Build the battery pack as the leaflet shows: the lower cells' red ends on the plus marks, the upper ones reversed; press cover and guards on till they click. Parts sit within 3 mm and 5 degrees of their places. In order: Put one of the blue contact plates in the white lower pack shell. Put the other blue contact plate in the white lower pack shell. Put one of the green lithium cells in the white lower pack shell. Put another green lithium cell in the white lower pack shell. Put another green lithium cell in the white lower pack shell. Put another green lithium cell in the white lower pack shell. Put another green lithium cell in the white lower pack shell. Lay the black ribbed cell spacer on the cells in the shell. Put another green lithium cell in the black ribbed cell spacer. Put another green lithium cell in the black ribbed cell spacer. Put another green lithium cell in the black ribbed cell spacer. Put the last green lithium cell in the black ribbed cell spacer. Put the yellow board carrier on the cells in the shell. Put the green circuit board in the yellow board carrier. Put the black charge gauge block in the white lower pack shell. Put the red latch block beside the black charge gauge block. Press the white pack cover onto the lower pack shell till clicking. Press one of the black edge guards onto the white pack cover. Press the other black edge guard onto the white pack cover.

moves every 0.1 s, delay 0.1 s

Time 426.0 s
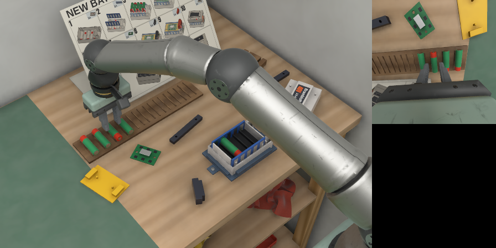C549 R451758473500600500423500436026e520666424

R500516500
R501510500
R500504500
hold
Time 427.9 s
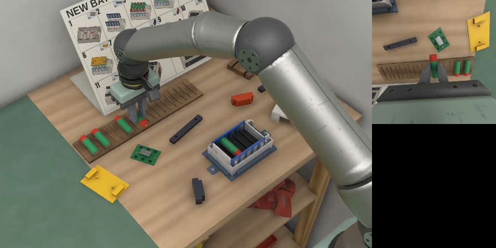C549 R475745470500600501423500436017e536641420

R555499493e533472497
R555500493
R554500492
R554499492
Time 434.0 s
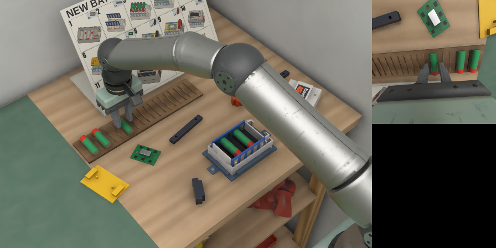C549 R458761479500600500424500435026e524666429

hold
hold
R500500500501500500487
R500500500
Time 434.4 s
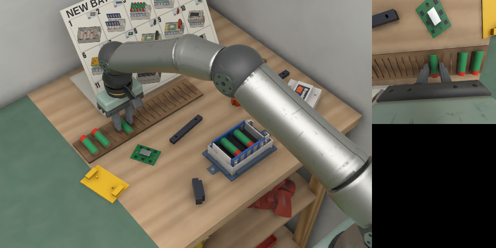C549 R458762479500600500424500435024e524667428

hold
hold
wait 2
R501489499
R504478498
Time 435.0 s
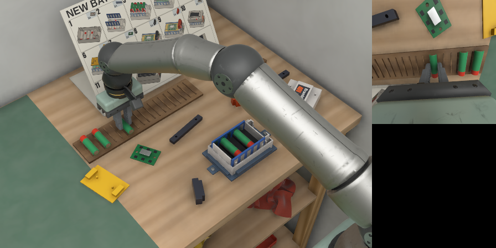C549 R458762479500600500424500435017e524665428

R515469494
R527466490
R539472485
R547483482
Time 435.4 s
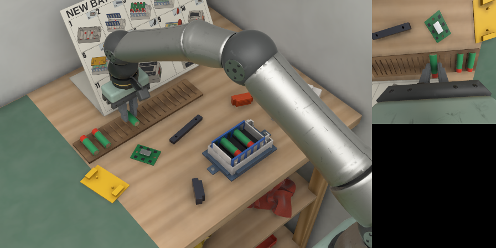C549 R467748475499600501424500435017e533648424

R550492481
R551496481
R551499481
R551500481
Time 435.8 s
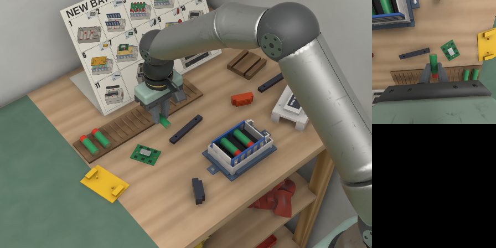C549 R489745467500600501424500435017e546632418

R550500480
R550500480
R550501481
R547502482
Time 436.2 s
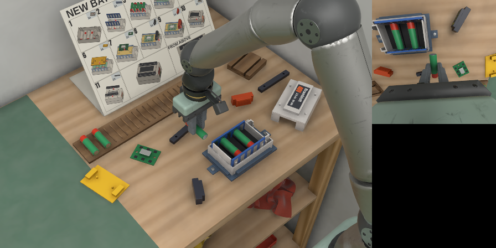C549 R511745459500600501424500435017e558622411

R536505486499501500500
R524506491
R512504496
hold
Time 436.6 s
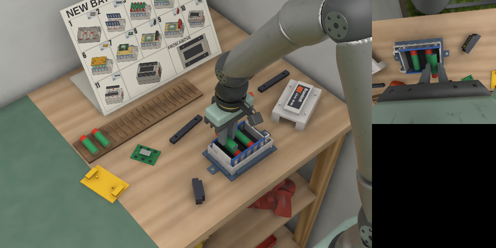C549 R525747453499600500423500436017e563619409

hold
R500500500
hold
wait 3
R500504500
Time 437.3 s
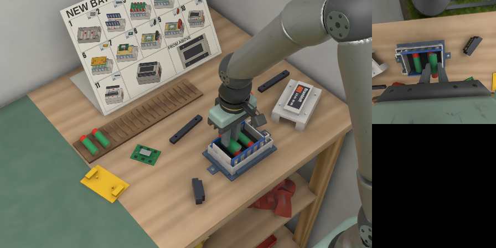C549 R526747453500600500423500436017e563619409

R500509499
R500511499
R500509500
R500506500
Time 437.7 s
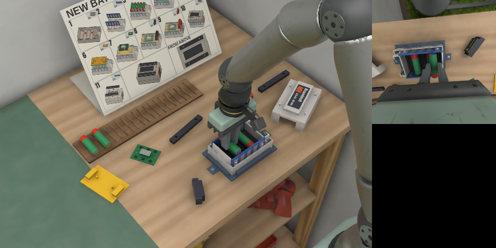C549 R526751453500600500423500436017e562621411

R500502500
hold
hold
hold
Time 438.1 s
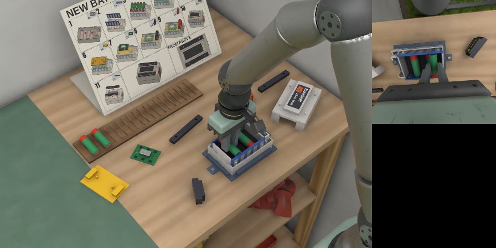C549 R526752453500600500423500436017e561621412

R500500500500499499510
R500500500500499499504
R500500500500500500500
hold
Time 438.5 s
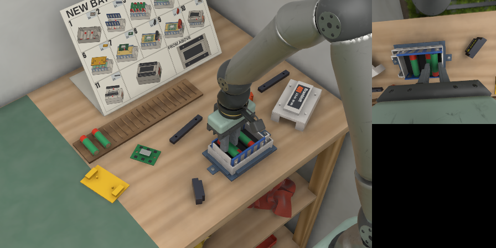C549 R526752453500600500424500435021e561621412

hold
hold
hold
hold
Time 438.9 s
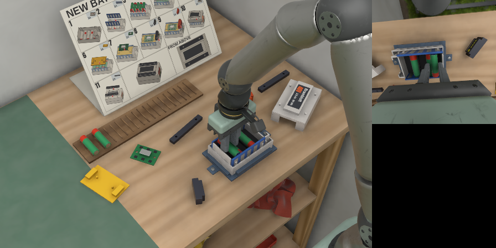C549 R526752453500600500423500436021e561621412

hold
R500497500
R500494500
R499492500
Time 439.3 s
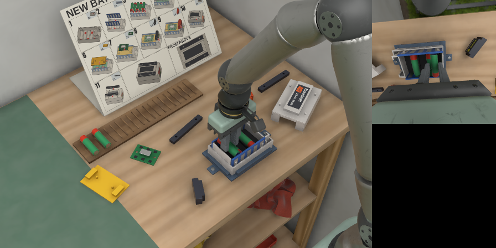C549 R526751453500600500423500436021e562620411

R496493501
R484495503
R471496505
R460498507
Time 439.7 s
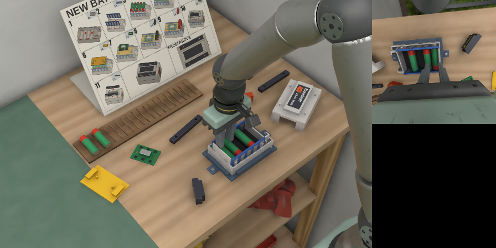C549 R519748454500600500423500436021e559621411

R452499509
R447500510
R446500509500500500505
R446500509
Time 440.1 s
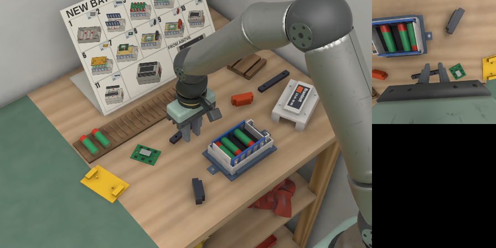C549 R497748458501600500423500436026e548629414

R446500510
R447500510
R447501510
R447501509
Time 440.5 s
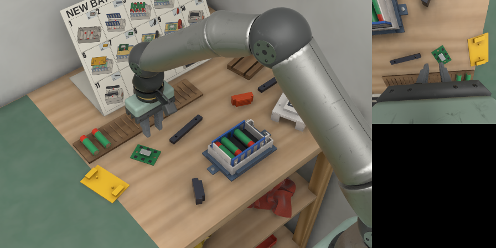C549 R473748462501600500423500436026e534641418

R447502509
R448505510
R451509509
R465513506
